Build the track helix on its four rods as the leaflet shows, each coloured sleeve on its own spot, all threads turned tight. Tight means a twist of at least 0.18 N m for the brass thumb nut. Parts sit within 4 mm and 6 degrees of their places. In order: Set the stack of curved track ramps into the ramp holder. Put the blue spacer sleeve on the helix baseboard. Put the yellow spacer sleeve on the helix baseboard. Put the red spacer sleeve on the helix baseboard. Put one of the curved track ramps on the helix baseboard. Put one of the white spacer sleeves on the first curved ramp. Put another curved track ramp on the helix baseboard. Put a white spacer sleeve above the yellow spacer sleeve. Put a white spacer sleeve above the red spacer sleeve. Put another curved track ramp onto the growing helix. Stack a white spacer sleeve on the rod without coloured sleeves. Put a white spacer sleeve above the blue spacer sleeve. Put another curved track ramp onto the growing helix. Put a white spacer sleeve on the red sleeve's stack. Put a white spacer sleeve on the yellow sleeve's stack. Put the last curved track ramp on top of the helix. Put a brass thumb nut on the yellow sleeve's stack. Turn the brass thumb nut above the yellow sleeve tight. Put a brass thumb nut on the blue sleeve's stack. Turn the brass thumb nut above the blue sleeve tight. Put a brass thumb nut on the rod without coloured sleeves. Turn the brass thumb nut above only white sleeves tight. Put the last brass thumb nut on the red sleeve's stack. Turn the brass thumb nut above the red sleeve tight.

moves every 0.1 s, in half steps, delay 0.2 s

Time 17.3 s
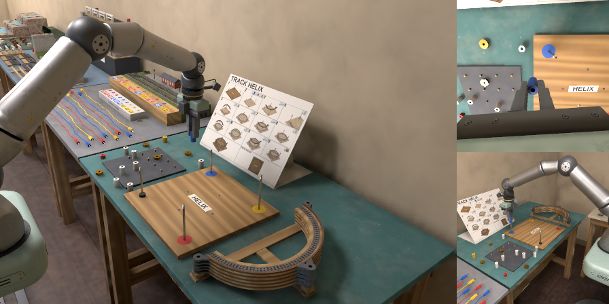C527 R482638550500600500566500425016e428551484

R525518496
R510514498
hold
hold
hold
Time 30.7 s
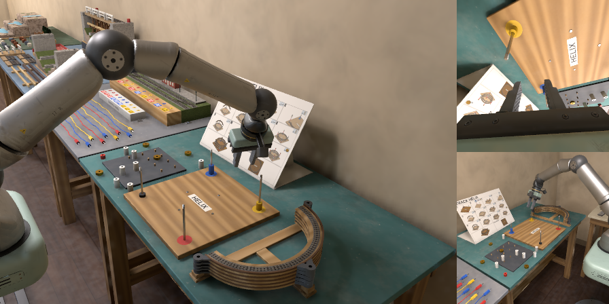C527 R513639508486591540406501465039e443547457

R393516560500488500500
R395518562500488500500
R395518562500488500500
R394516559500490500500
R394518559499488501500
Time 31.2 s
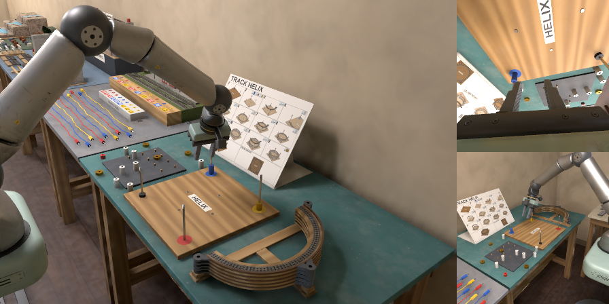C527 R487643524482591538410501456039e434541461

R396518560500488503500
R395518562501488501500
R393516560500488500500
R393518560500488500500
R394518559500490500500
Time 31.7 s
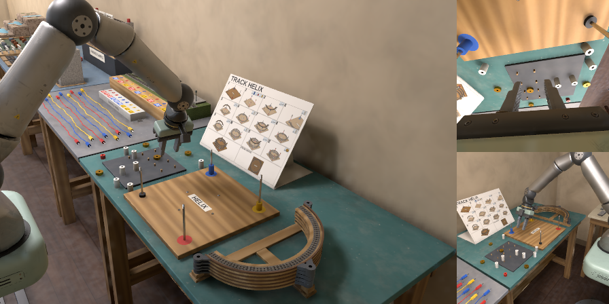C527 R454649543477591535416500445039e422537470

R394518559500490500500
R395516562500488500500
R395518562500488500500
R394518559500488500500
R394516559501488501500
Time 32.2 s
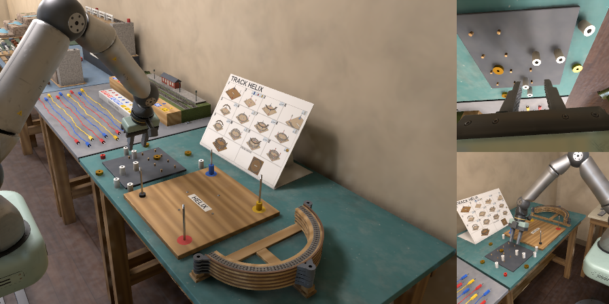C527 R425653560474591532423500436039e413539481

R399516557501490501500
R406516555500490500500
R427520543500492500500
R456530525500494500500
R482526511
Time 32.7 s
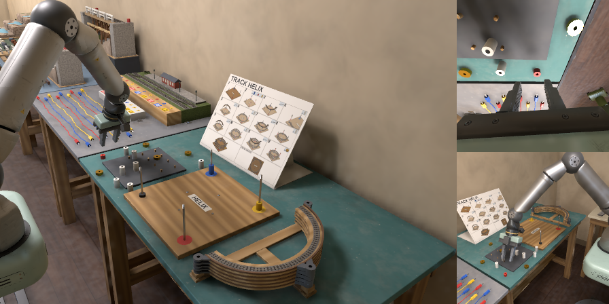C527 R398658576470591529430500429039e403544494

R495512503
R500502500
hold
hold
R500514500
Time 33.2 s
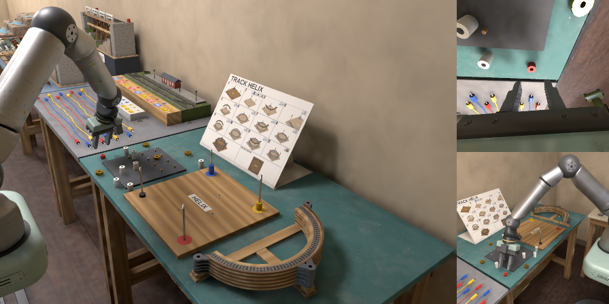C527 R394663578469591529431500427039e403547496

R500530500
R500540500
R500542500
R500536500
R499526499
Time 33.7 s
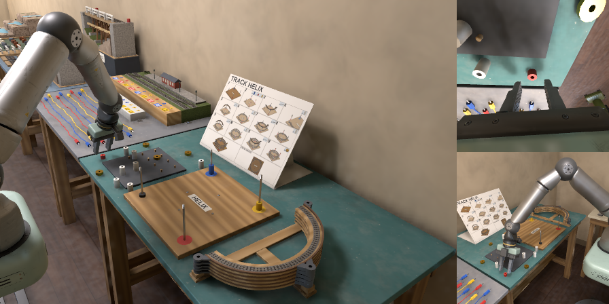C527 R394669578469591529431500427039e405550498

R499512499
hold
R500500500
R500500500501500499461
hold
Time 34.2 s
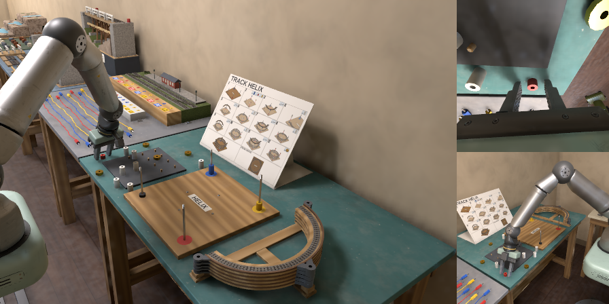C527 R394674578469591529431500427039e406553501

hold
hold
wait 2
R500480500e504490490
R500456500e496476480
R500434500e483462474
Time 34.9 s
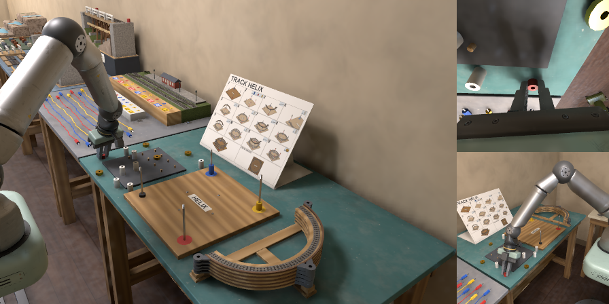C527 R393672578470591529431501427016e406552500

R501420499
R509418490499498501500
R518428476499494501500
R537448450500486500500
R555464423500480500500
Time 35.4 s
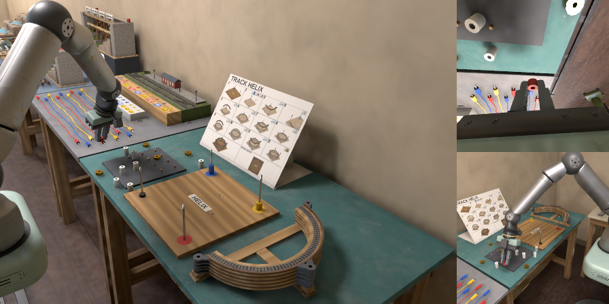C527 R396652575469591529432500426016e403541490

R565478411499478501500
R569486407499476501500
R569488407500474500500
R571486405500476500500
R571488405497476500500
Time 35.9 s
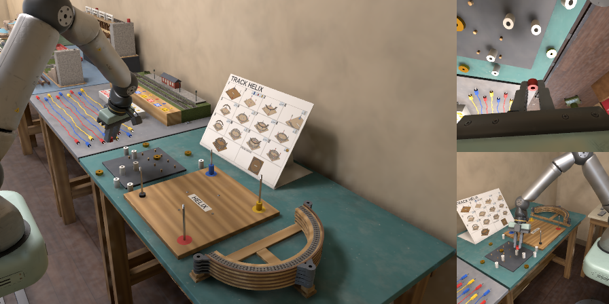C527 R413646551464591522450501414016e411533474

R571488405497476500500
R569486407500476500500
R571486405500474500500
R571488405500476500500
R571488408499476499500
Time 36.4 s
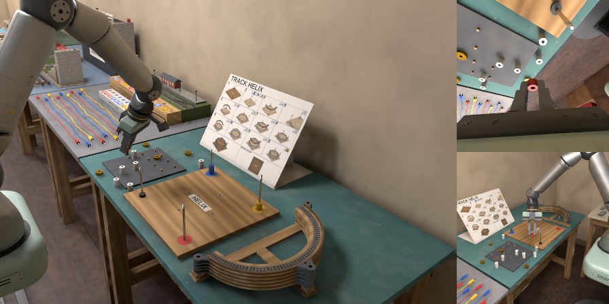C527 R430642527460591514469501405016e415530464

R569486407499476499500
R571488405497476500500
R571488405499476501500
R572488406500476500500
R572486406500476500500
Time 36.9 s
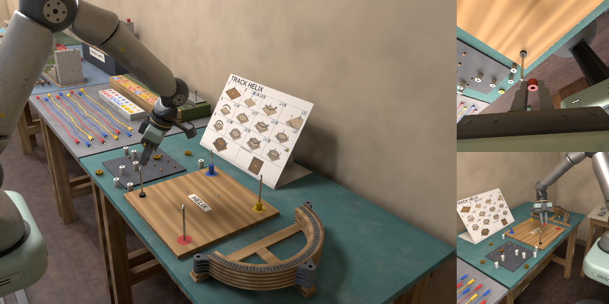C527 R449639501458591504491500400016e419529454

R571486405499476499500
R571488405499476499500e525508469
R569488407499476499500
R567490412500476500500
R558496426500480500500
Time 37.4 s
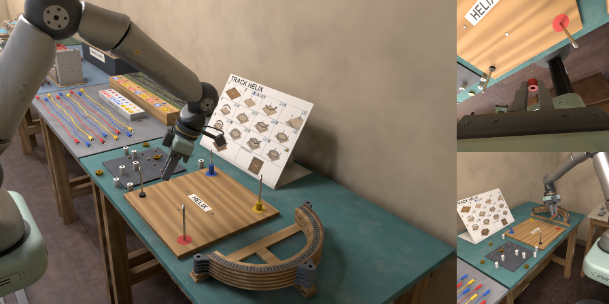C527 R471634472459591494517501401016e427531444

R541508448499486499500
R521520470499492499500
R509516490
R503506497
hold
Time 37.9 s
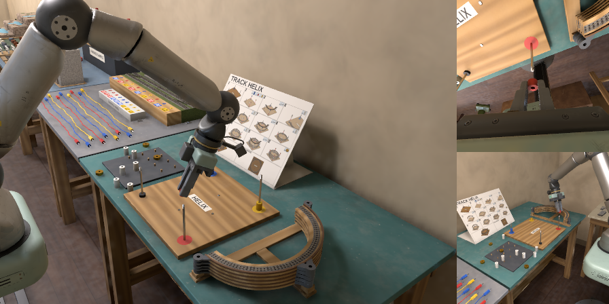C527 R481637459460591489528500404016e432534441

hold
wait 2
R499514501
R499526501
R500528500
R500522500500500500500
